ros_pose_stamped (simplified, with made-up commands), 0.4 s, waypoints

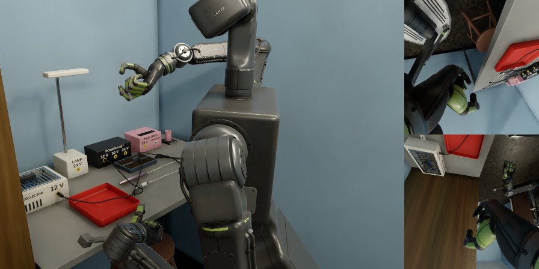R 391 -191 444, 80 56 20, -9 44 -89, 20, tips 16 23 107, 17 71 108, 6 44 74, -10 40 66, -21 39 60. L 259 -32 98, 11 -97 19, 12 20 97, 14, tips 17 -27 106, 17 -67 107, 7 -44 74, -10 -41 66, -22 -39 59. Base. Camera -28 733 624, 16 -93 -33, -98 -18 2
right_pose: {position: {x: 0.3914, y: -0.1912, z: 0.4439}, orientation: {x: -0.488, y: 0.404, z: -0.204, w: 0.746}}
right_gripper: {position: 0.0197}
right_thumb: {thumb_x: 0.0164, thumb_y: 0.0227, thumb_z: 0.1066}
right_index: {index_x: 0.0167, index_y: 0.0711, index_z: 0.1077}
right_middle: {middle_x: 0.0059, middle_y: 0.0436, middle_z: 0.0739}
right_ring: {ring_x: -0.0098, ring_y: 0.0401, ring_z: 0.0659}
right_little: {little_x: -0.0213, little_y: 0.0392, little_z: 0.0600}
left_pose: {position: {x: 0.2595, y: -0.0320, z: 0.0982}, orientation: {x: 0.630, y: 0.081, z: -0.010, w: 0.772}}
left_gripper: {position: 0.0141}
left_thumb: {thumb_x: 0.0170, thumb_y: -0.0266, thumb_z: 0.1062}
left_index: {index_x: 0.0174, index_y: -0.0674, index_z: 0.1075}
left_middle: {middle_x: 0.0067, middle_y: -0.0440, middle_z: 0.0736}
left_ring: {ring_x: -0.0097, ring_y: -0.0406, ring_z: 0.0658}
left_little: {little_x: -0.0217, little_y: -0.0392, little_z: 0.0590}
base: {forward: 0.0000, left: 0.0000, turn_left: 0.000}

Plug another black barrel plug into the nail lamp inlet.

right_pose: {position: {x: 0.4476, y: -0.2673, z: 0.3490}, orientation: {x: -0.034, y: 0.764, z: -0.036, w: 0.644}}
right_gripper: {position: 0.0198}
right_thumb: {thumb_x: 0.0164, thumb_y: 0.0225, thumb_z: 0.1067}
right_index: {index_x: 0.0166, index_y: 0.0709, index_z: 0.1077}
right_middle: {middle_x: 0.0058, middle_y: 0.0439, middle_z: 0.0731}
right_ring: {ring_x: -0.0098, ring_y: 0.0401, ring_z: 0.0660}
right_little: {little_x: -0.0210, little_y: 0.0393, little_z: 0.0600}
left_pose: {position: {x: 0.2595, y: -0.0321, z: 0.0983}, orientation: {x: 0.630, y: 0.081, z: -0.010, w: 0.772}}
left_gripper: {position: 0.0145}
left_thumb: {thumb_x: 0.0173, thumb_y: -0.0260, thumb_z: 0.1063}
left_index: {index_x: 0.0174, index_y: -0.0675, index_z: 0.1074}
left_middle: {middle_x: 0.0067, middle_y: -0.0440, middle_z: 0.0733}
left_ring: {ring_x: -0.0098, ring_y: -0.0408, ring_z: 0.0653}
left_little: {little_x: -0.0214, little_y: -0.0393, little_z: 0.0586}
